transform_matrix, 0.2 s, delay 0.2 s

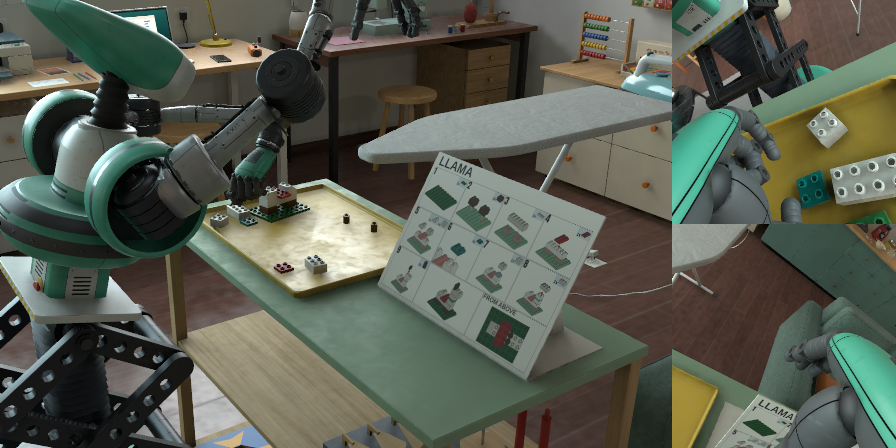R 600 -131 1264, -1 1 -100, 100 -9 -1, 96, tips 15 -12 123, 21 106 124, 4 106 125, -13 107 122, -28 104 102. L 483 232 817, 1 1 -100, 95 31 1, 22, tips 17 -21 107, 16 -73 108, 7 -43 74, -10 -40 66, -21 -39 60. Base. Camera -352 -1435 1536, 50 77 -38, 84 -54 0
right matrix: 0.092 0.996 -0.006 0.600 0.996 -0.092 0.005 -0.131 0.005 -0.006 -1.000 1.264; gripper: 0.096; thumb: 0.015 -0.012 0.123; index: 0.021 0.106 0.124; middle: 0.004 0.106 0.125; ring: -0.013 0.107 0.122; little: -0.028 0.104 0.102
left matrix: -0.307 0.952 0.007 0.483 0.952 0.307 0.006 0.232 0.003 0.008 -1.000 0.817; gripper: 0.022; thumb: 0.017 -0.021 0.107; index: 0.016 -0.073 0.108; middle: 0.007 -0.043 0.074; ring: -0.010 -0.040 0.066; little: -0.021 -0.039 0.060
base: 0.000 0.000 0.000

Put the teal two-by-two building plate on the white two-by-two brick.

right matrix: 0.092 0.996 -0.005 0.600 0.996 -0.092 0.005 -0.131 0.005 -0.006 -1.000 1.264
left matrix: -0.171 0.985 0.007 0.483 0.985 0.171 0.006 0.231 0.004 0.008 -1.000 0.801; gripper: 0.023; index: 0.017 -0.073 0.108
